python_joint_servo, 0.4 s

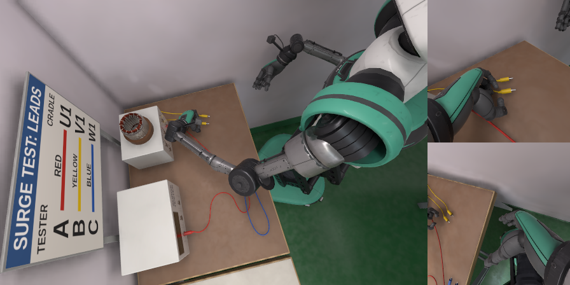R joints -8 16 -18 122 33 -80 82, 340 -25 943, -15 85 -51, 64 -31 -71, 96, tips 15 -12 123, 21 106 124, 4 106 125, -13 107 122, -28 104 102. L joints 24 35 -16 67 79 -73 -46, 476 271 879, -25 -26 -93, -72 70 0, 14, tips 17 -26 106, 17 -67 108, 7 -44 74, -10 -40 66, -22 -39 59. Torso joints 396. Base. Camera 97 510 1751, 28 -22 -93, -77 -63 -9
right.servo_j([-0.147, 0.272, -0.311, 2.126, 0.569, -1.403, 1.423])
right.gripper.move(0.096)
right.move_thumb(0.015, -0.012, 0.123)
right.move_index(0.021, 0.106, 0.124)
right.move_middle(0.004, 0.106, 0.125)
right.move_ring(-0.013, 0.107, 0.122)
right.move_little(-0.028, 0.104, 0.102)
left.servo_j([0.414, 0.612, -0.287, 1.168, 1.387, -1.279, -0.798])
left.gripper.move(0.014)
left.move_thumb(0.017, -0.026, 0.106)
left.move_index(0.017, -0.067, 0.108)
left.move_middle(0.007, -0.044, 0.074)
left.move_ring(-0.010, -0.040, 0.066)
left.move_little(-0.022, -0.039, 0.059)
torso.move(0.396)
base.move(0.000, 0.000, 0.000)

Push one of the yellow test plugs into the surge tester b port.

left.servo_j([0.426, 0.606, -0.294, 1.149, 1.391, -1.291, -0.836])
left.move_thumb(0.017, -0.025, 0.106)
left.move_ring(-0.010, -0.040, 0.065)
left.move_little(-0.022, -0.039, 0.060)
